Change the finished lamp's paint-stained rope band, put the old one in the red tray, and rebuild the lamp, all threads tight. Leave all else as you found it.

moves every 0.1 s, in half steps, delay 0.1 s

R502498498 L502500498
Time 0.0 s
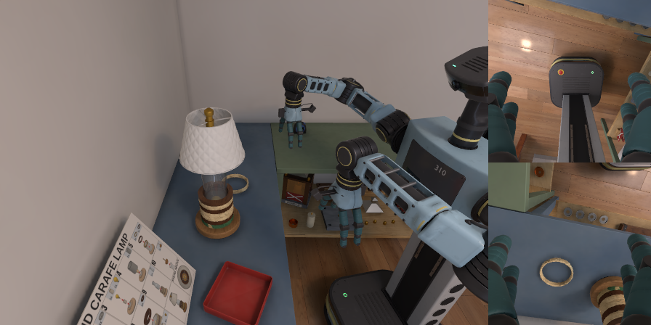C534 R541641501500600500519500402112t519434631i519566631m481566631r481434631e603609538 L558642386500600500481500598112t519566631i519434631m481434631r481566631e595598320

Lt500502499i500498499m500498499r500502499
Lt500510495i500490495m500490495r500510495
Lt500520489i500480489m500480489r500520489
Lt500524484i500476484m500476484r500524484
Lt500518487i500481486m500481486r500519486
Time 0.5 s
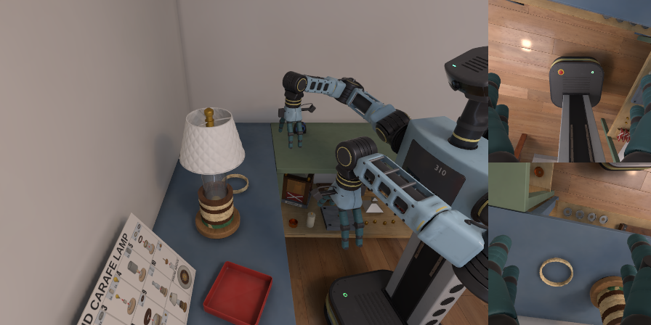C534 R541641501500600500519500402112t519434631i519566631m481566631r481434631e603609538 L557642386500600500481500598112t519585621i519417622m481417622r481583622e595598320

hold
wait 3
Rt500498499i500503499m500503499r500497499
Rt500490495i500511495m500511495r500489495
Rt500480489i500520489m500520489r500480489
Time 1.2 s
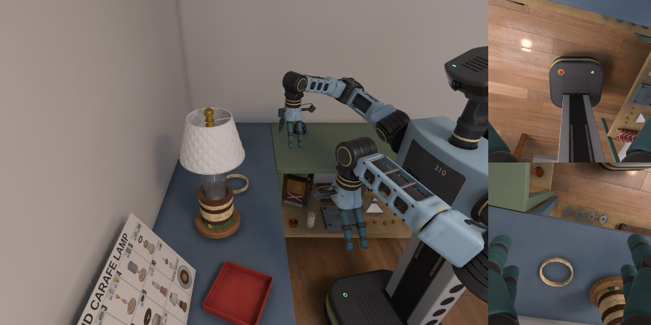C534 R541641501500600500519500402112t519433631i519567631m481567631r481433631e603609538 L557642386500600500481500598112t519594613i519407614m481407614r481593614e595598320

Rt500476484i500524484m500524484r500476484
Rt500482487i500519486m500519486r500481486
hold
hold
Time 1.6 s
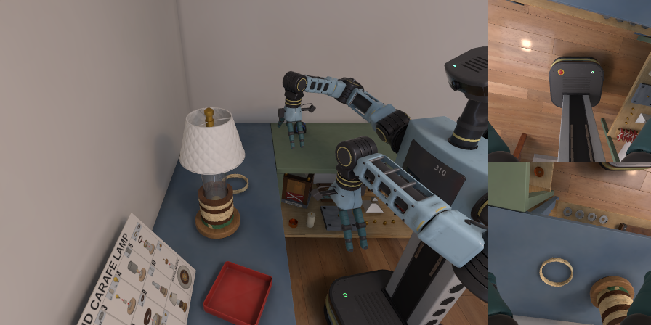C534 R541641501500600500519500402112t519407614i519591616m481591616r481409616e603609538 L557642386500600500481500598112t519594613i519407614m481407614r481593614e595598320

hold
R504500498t500501501i500499500m500499500r500501500 Lt500499501i500501501m500501501r500499501
R506510492500506504500t500513508i500487508m500487508r500513508 L498506496500502502500t500487509i500513509m500513509r500487509
R509522484498510506500t500513508 L492516492500504504500
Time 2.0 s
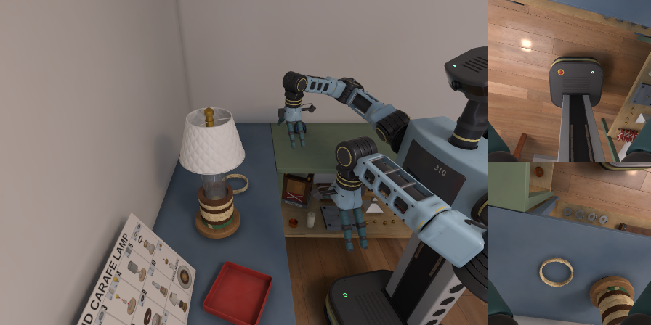C534 R541641501500600500519500402112t519407614i519593614m481593614r481407614e603609538 L557642386500600500481500598112t519594614i519408615m481408615r481592614e595598320

R513536471498518510500i500487508m500487508r500513508 L485526489498508508500
R516548461499524512500t500511507i500488508m500488508r500512508 L479534487498512510500t500498500i500502501m500502501r500497501
R521572443499536516500t500512508i500488508m500488508r500512508 L473542483499514512500t500498500i500501500m500501500r500498500
R527594427499546520500t500512508i500488507m500488507r500512507 L467550479499518514500t500498501i500501500m500501500r500499500
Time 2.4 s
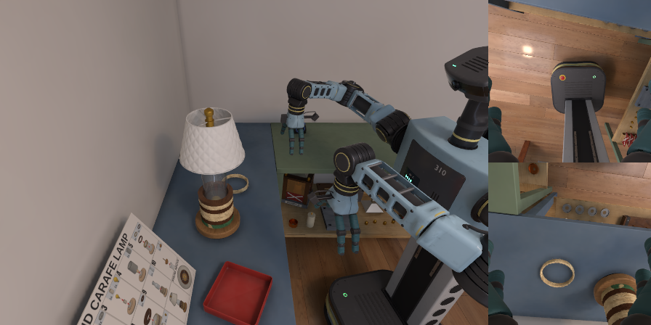C534 R542648496494600500509501400112t519423625i519577625m481577625r481423625e605612539 L554646385496600499486500599112t519582621i519419622m481419622r481581622e595600320

R534614408501556520500t500505502 L457556476499524520500t500499500i500497498m500497498r500498501
R541624394501562520500t500519506i500470508m500470508r500530508e467496489 L451562470499530524500t500499501i500501501m500501501r500499501
R547628382501564514500t500507503i500492503m500492503r500508503e431478471 L444564467501536528500i500501501m500501501
R550628376498564508500t500498500i500504499m500504499r500496499e400474453 L442564465501540530500
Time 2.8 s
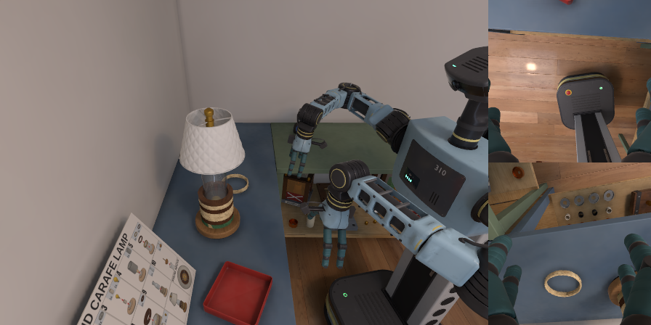C534 R547669480484598507473502404098t519441633i519555634m481555634r481445634e601613538 L546657381485599500502500600112t519580622i519419622m481419622r481579623e596606316

R552624367494564500500e372480426 L442558465503542532500
R554620363490564494500 L446550464506544534500i500501500m500501500
R556614359485564487500 L448540464508546534500
R560608357479564481500 L450530466510548534500
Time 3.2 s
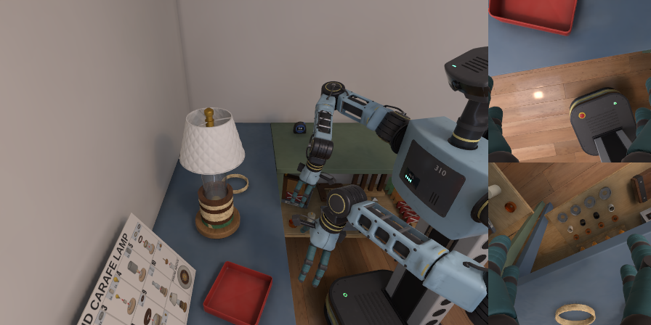C534 R554686462487599510444501417112t519433631i519566631m481566631r481434631e586610529 L537665376471595507522500597112t519580623i519420623m481420623r481579623e599610312

R559600355471564475500 L454522466511548532500
R559592355463566470500e436558415 L456514468513548531500e531524473
R557582355452564468500e459566440 L459506470515546531500e538524464
R556572361442562469500e480570461 L461500472517546531500
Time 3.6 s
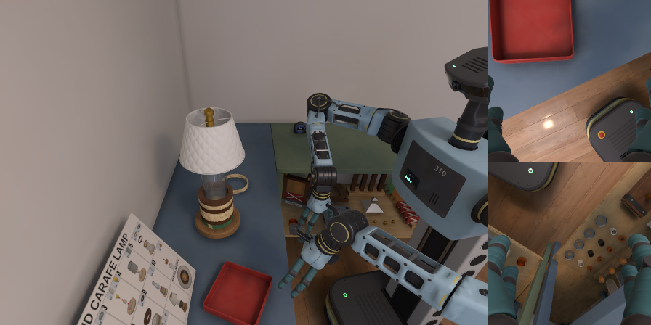C534 R563702438502600498418500442112t519433631i519566631m481566631r481434631e569616512 L529669371460589522548500588112t519580623i519421623m481421623r481579623e605615306

R548558370435560471500e499574488 L463492474521546529500
R543546382431558475500e514578505 L463488476523544529500
R533532394427558481500 L465484478525542527500
R524520407425556485500 L465482480527540529500
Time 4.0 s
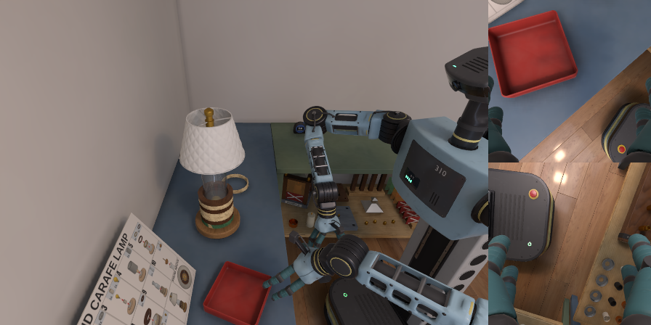C534 R571712417510592463404500472112t519433631i519567631m481566631r481433631e567627507 L523668368455578543569499573112t519580623i519421623m481421623r481579623e610619301

R512504419424556491500 L467478483531534529500
R505492432422554498500 L467476489535528530500
R492476448422556504500 L472476495537518530500
R476462467424558509500 L476478501537510528500
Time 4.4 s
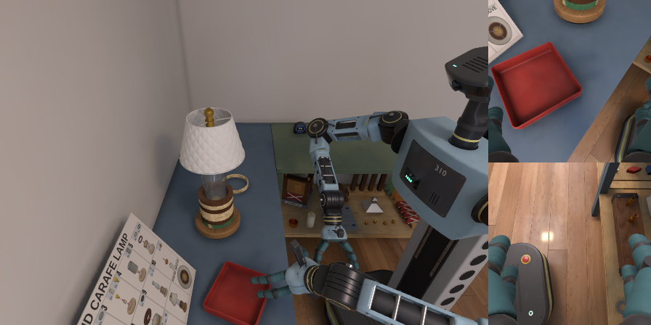C534 R572711400495565424400500507112t519433631i519567631m481567631r481433631e579648514 L516664366454559566582499557112t519580623i519421623m481421623r481579623e613628300

R452444492431562515500 L480484507535498528500
R429430517437564521500 L485488515533486527500
R406416544447566522500 L491496520531474525500
R389408565457566524500 L495500524527464523500
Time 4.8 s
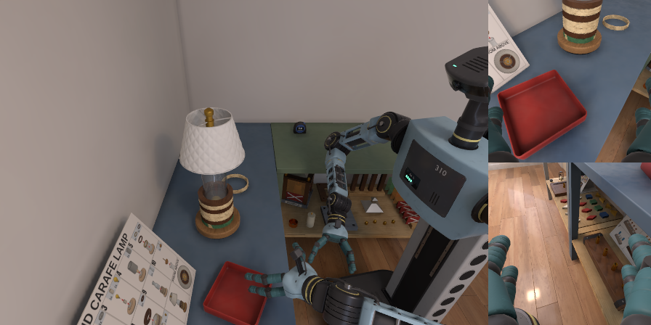C534 R562699399464533413408501539112t519433631i519567631m481567631r481433631e605665519 L513661368444539573579500561112t519580623i519421623m481421623r481579623e616635300

R382402582467564522500 L499506528523458523500
R380402588477560519500 L501506532521458521500
R390410583483552515500 L506504534519462519500
R403420575489542513500 L507504528515464517500
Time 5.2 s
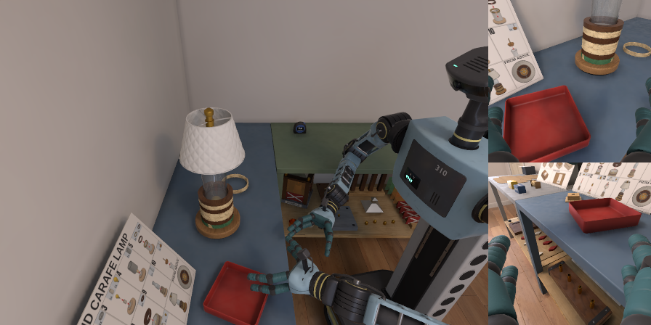C534 R545684410438516423422500563112t519433631i519567631m481567631r481433631e619671518 L512662371427525563565500576112t519580623i519421623m481421623r481579623e618635299

R429440557492532508500 L507504518511468514500
R450456542496522506500 L506508508504472510500
R465468530498516504500 L504508504502476508500
R473476523498512502500 L504506506502482506500
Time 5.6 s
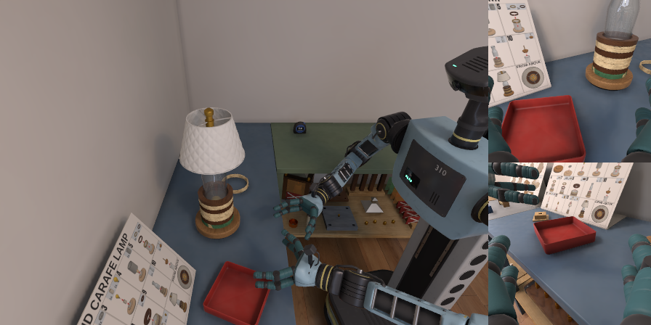C534 R533674420425511434434500575112t519433631i519567631m481567631r481433631e622673515 L513663375415515550550500586112t519580623i519421623m481421623r481579623e612623301

R481482515
R490490508
R498496504500502502500 L502500502500498500500
hold
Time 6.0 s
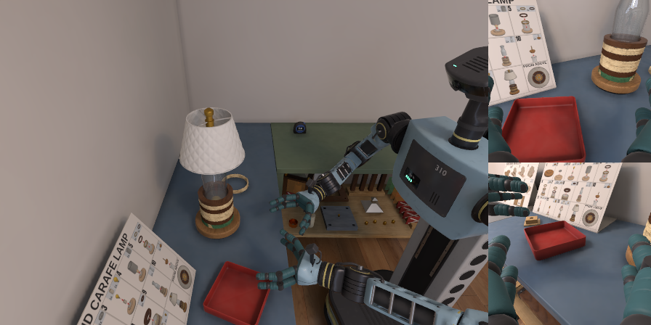C534 R530672422423510436436500577112t519433631i519567631m481567631r481433631e622673515 L513663375412513546546500589112t519580623i519421623m481421623r481579623e611623301

R502498500
hold
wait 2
L502496500
hold
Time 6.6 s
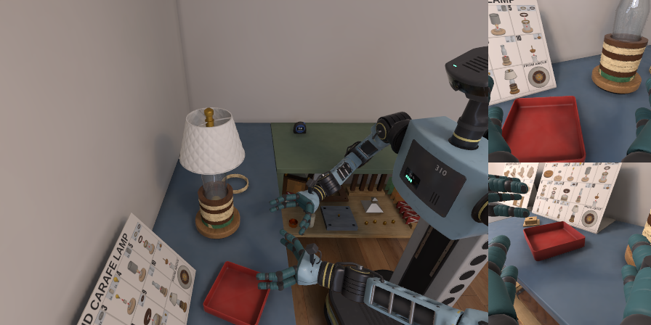C534 R530672422423509437436500577112t519433631i519567631m481567631r481433631e622673515 L513663375412513546546500589112t519580623i519421623m481421623r481579623e610623301

hold
L502498502
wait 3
B502502496
B509508483
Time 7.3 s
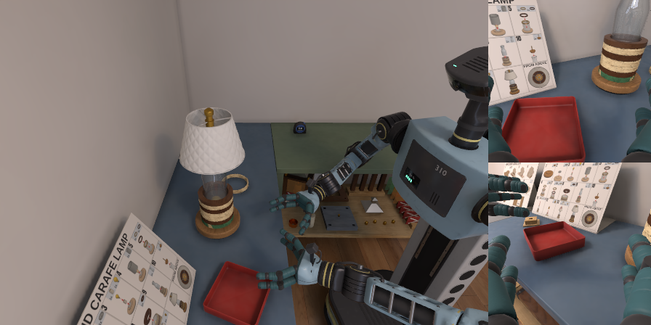C534 R530672422423509437437500577112t519433631i519567631m481567631r481433631e622673515 L513663375412513546546500589112t519580623i519421623m481421623r481579623e610623301

B519517466
R498500496 B529525451
B535530441
B538532436
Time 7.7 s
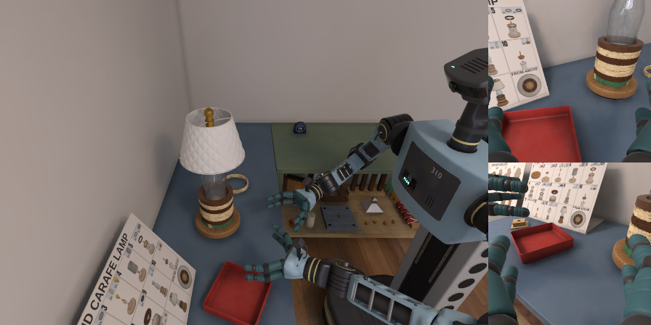C534 R524672426416509446446500584112t519433631i519567631m481567631r481433631e626673507 L501663382418513555556500583112t519580623i519421623m481421623r481579623e585623297

B537531436
B534528442
B527523453
B518516468
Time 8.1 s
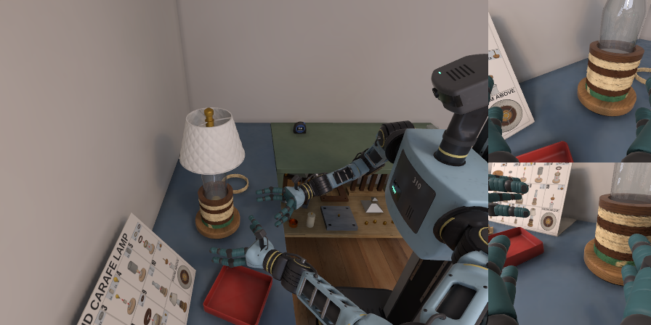C534 R514672434409510460460500592112t519433631i519567631m481567631r481433631e628673498 L485663394428513568569500573112t519580623i519421623m481421623r481579623e558623296

B508507485
hold
R506498504
hold
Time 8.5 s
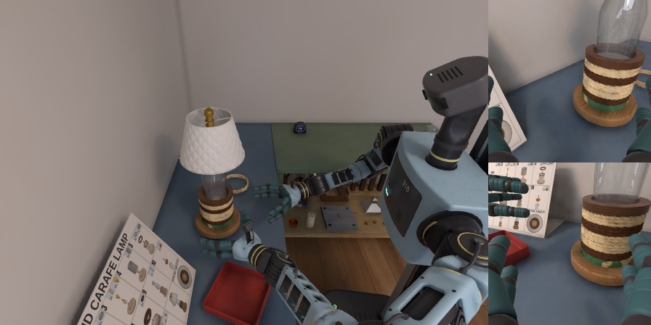C534 R512672437406509466466500594112t519433631i519567631m481567631r481433631e630673495 L480663399432513572573500568112t519580623i519421623m481421623r481579623e548623297

L498502498
hold
hold
hold
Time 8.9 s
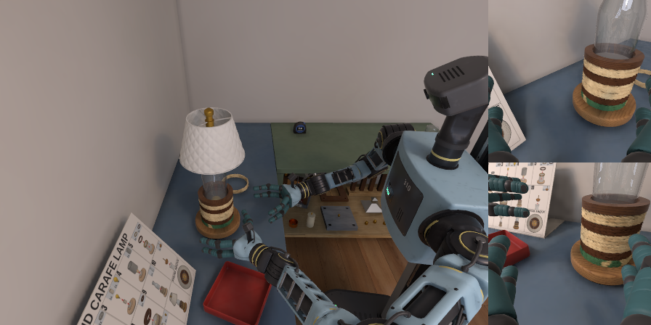C534 R512672437406510466466500594112t519433631i519567631m481567631r481433631e629673495 L480663399432513572573500568112t519580623i519421623m481421623r481579623e548623297

hold
hold
R487488519500506500500
R472474539500512498500
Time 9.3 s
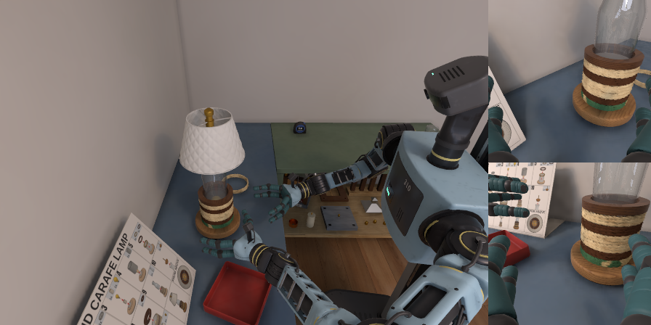C534 R512672438406510466466500594112t519433631i519567631m481567631r481433631e629673495 L480663399432513572573500568112t519580623i519421623m481421623r481579623e548623297

R449454556500518498500
R431442561502524496500
R412434546502526496500e404502498
R399432527502526494500e383508479
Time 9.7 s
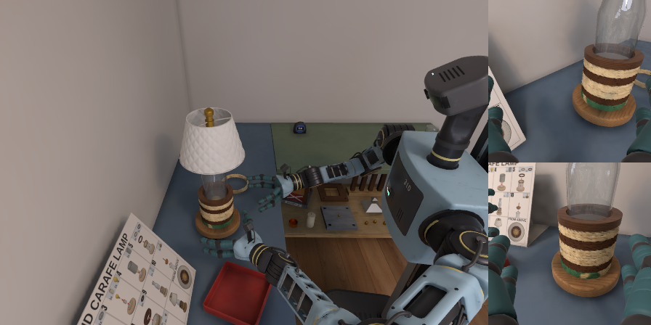C534 R501664447403511477477500597112t519433631i519567631m481567631r481433631e620672496 L480663399432513572573500569112t519580623i519421623m481421623r481579623e548623297

R388442503502522496500e370510460
R383454485500518496500e369504446
R385470479
R395482481t500506500i500494500m500494500r500506500
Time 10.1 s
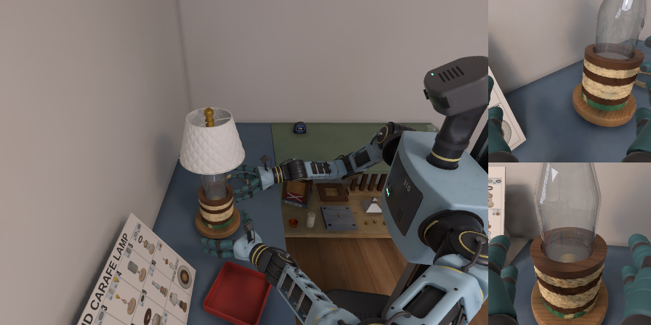C534 R485657447402514487487500599112t519433631i519567631m481567631r481433631e604674492 L480663399432513572573500569112t519580623i519421623m481421623r481579623e548623297

R415492486t500512500i500488500m500488500r500512500
R439496489t500513500i500488500m500488500r500512500
R466498494t500512500i500488500m500488500r500512500
Rt500512500i500488500m500488500r500512500
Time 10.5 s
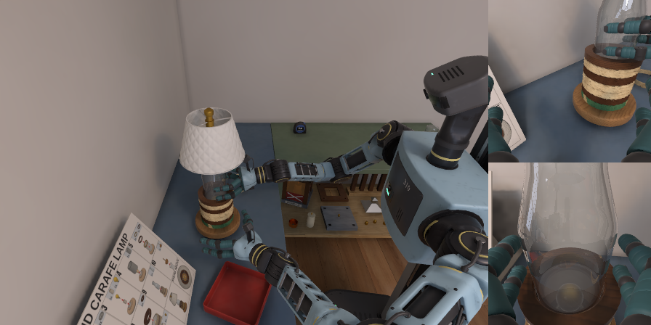C534 R471655445402514489489500599093t519446631i519555631m481555631r481445631e591672485 L480663399432513572573500569112t519580623i519421623m481421623r481579623e548623297

Rt500505501i500494501m500494501r500506501
Rt500514500i500479500m500479500r500521500
Rt500527498i500460495m500460495r500539495
Rt500535494i500449487m500449487r500551487
hold
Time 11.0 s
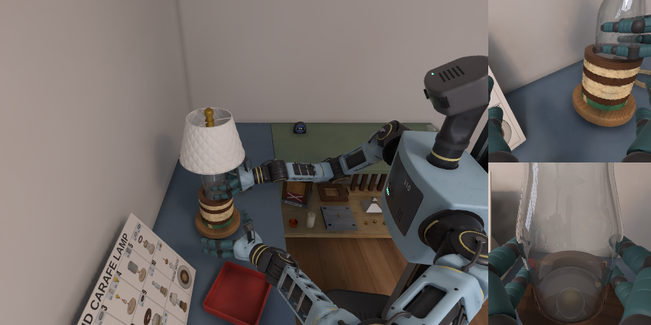C534 R470655445402514489488500599077t519454631i519547632m481547632r481454632e589672484 L480663399432513572573500568112t519580623i519421623m481421623r481579623e548623297

hold
Rt500533495r500549488
hold
R502500502
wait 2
R502472502 L511518524498502500500
R502446504 L522534551498504498500
R503428512500500502500e475474519 L540536584496504498500
R505428522500502502500e479470525 L557522604496504496500
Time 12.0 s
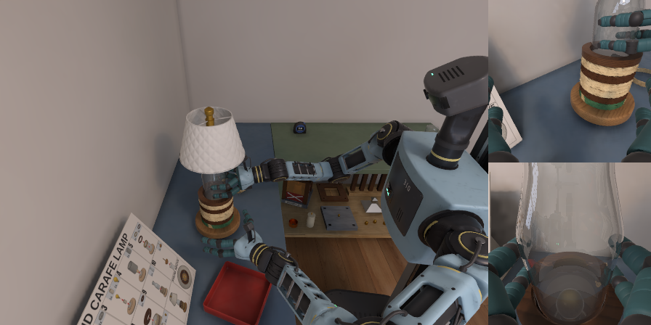C534 R469652445402515489489500599077t519454631i519547632m481547632r481454632e587670485 L481667404433514573574500568112t519580623i519421623m481421623r481579623e545625302

R510442554500506502500 L563498601496500496500
R512460588500510502500 L556480584496496496500
R515478619500512502500 L541480554
R516494635500514500500e543478562 L523486527
